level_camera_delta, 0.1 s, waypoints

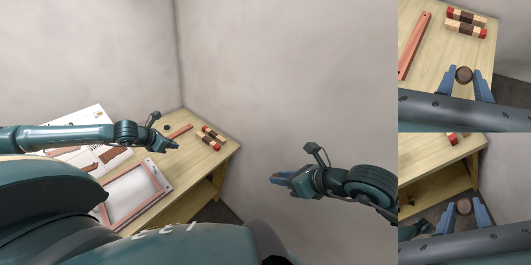R 266 409 236, -29 79 54, 88 0 47, 32. L -112 409 394, 49 73 48, 70 0 -71, 32. Base. Camera 576, 0 66 75, 100 0 0

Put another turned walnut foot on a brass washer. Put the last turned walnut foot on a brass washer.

R500500500500500500496 L500500501500498500495 B493505507
